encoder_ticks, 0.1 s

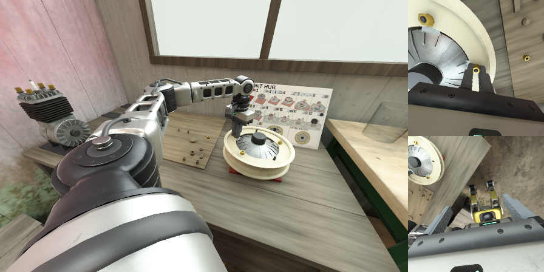R joints 163 -9 -133 53 -7 108 -135, 341 25 488, 0 0 -100, 0 -100 0, 110. L joints 87 68 -85 82 89 -92 -159, 464 442 112, 0 0 -100, -13 99 0, 13. Torso joints 359. Base. Head 60 35. Camera 85 76 450, 42 71 -57, 86 -51 0
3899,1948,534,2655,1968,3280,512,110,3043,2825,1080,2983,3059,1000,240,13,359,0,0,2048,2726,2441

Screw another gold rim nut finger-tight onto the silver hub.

3899,1947,534,2655,1968,3280,512,110,3043,2828,1080,2987,3059,1000,236,28,359,0,0,2048,2725,2440
